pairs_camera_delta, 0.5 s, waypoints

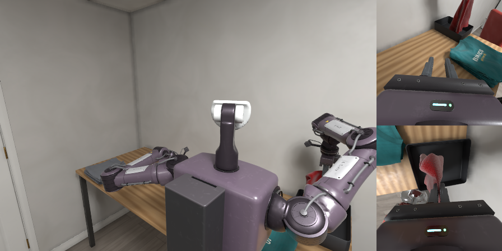R 661 235 943, 13 91 39, 62 -38 68, 5. L 85 271 1135, 91 40 12, 2 24 -97, 29. Base. Camera 779, 0 -97 -24

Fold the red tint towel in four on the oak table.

R: position x=-3 y=-9 z=-4 rotation rx=+0.0 ry=+0.0 rz=+0.1 grip=-1 | L: position x=+0 y=+0 z=+0 | base forward=+0 left=+0 turn_left=+0.0
